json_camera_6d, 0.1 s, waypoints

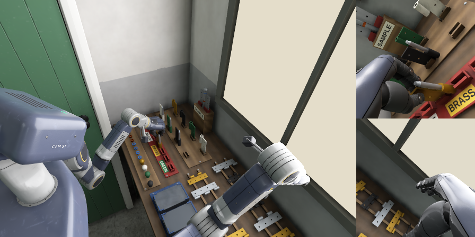R 301 202 648, 0 75 66, 83 -36 42, 96, tips 15 -12 123, 21 106 124, 4 106 125, -13 107 122, -28 104 102. L -106 83 1119, -7 51 86, -93 28 -24, 1, tips 15 -38 124, 23 -54 125, 6 -53 126, -10 -43 56, -22 -42 51. Base. Camera 1749, 0 -75 -66
{"right": {"position": [0.301, 0.202, 0.648], "rotation": [-0.553, -0.548, 0.627, 0.833, -0.363, 0.417], "gripper": 0.096, "thumb": [0.015, -0.012, 0.123], "index": [0.021, 0.106, 0.124], "middle": [0.004, 0.106, 0.125], "ring": [-0.013, 0.107, 0.122], "little": [-0.028, 0.104, 0.102]}, "left": {"position": [-0.106, 0.083, 1.119], "rotation": [0.362, 0.813, -0.456, -0.929, 0.278, -0.244], "gripper": 0.001, "thumb": [0.015, -0.038, 0.124], "index": [0.023, -0.054, 0.125], "middle": [0.006, -0.053, 0.126], "ring": [-0.010, -0.043, 0.056], "little": [-0.022, -0.042, 0.051]}, "base": [0.000, 0.000, 0.000]}

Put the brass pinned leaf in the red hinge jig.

{"right": {"position": [0.301, 0.202, 0.648], "rotation": [-0.553, -0.548, 0.627, 0.833, -0.364, 0.417], "gripper": 0.096, "thumb": [0.015, -0.012, 0.123], "index": [0.021, 0.106, 0.124], "middle": [0.004, 0.106, 0.125], "ring": [-0.013, 0.107, 0.122], "little": [-0.028, 0.104, 0.102]}, "left": {"position": [-0.106, 0.084, 1.120], "rotation": [0.361, 0.815, -0.453, -0.930, 0.275, -0.245], "gripper": 0.009, "thumb": [0.015, -0.033, 0.124], "index": [0.024, -0.059, 0.125], "middle": [0.006, -0.058, 0.126], "ring": [-0.010, -0.042, 0.056], "little": [-0.021, -0.042, 0.051]}, "base": [0.000, 0.000, 0.000]}
